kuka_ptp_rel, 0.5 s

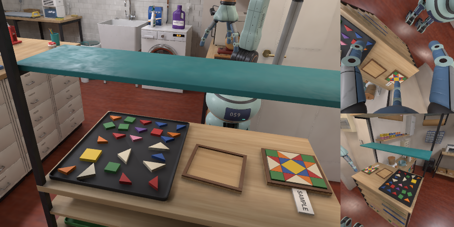R joints 38 -10 94 6 87 -128, 286 -192 326, 0 0 -100, 0 100 0, 142, tips 0 -82 147, 71 41 147, -71 41 147. Torso joints 198. Base. Camera 1334 -399 547, -88 1 -47, -1 100 4

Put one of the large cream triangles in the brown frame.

PTP_REL {A1 -0.31, A2 -0.16, A3 0.10, A4 -0.12, A5 -0.02, A6 0.32}
SET_base({forward -3.6, left -38.6, turn_left 5.52})
